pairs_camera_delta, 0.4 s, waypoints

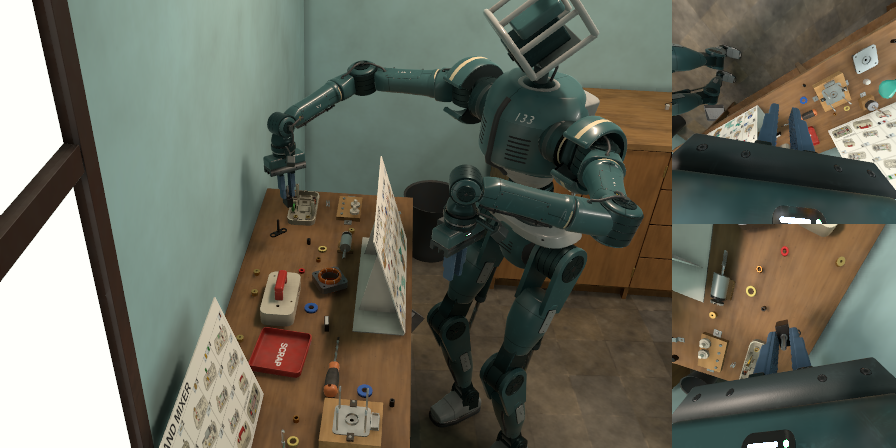R -140 -89 2056, 5 88 47, -87 27 -42, 17. L 240 97 1467, -2 82 57, -76 36 -55, 16. Base. Camera 1275, 2 -82 -56

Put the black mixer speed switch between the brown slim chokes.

R: position x=+20 y=-70 z=+91 rotation rx=+0.5 ry=-20.9 rz=-15.4 grip=-8 | L: position x=+0 y=+0 z=+0 rotation rx=-0.1 ry=+0.0 rz=+0.0 | base forward=+0 left=+0 turn_left=+0.0
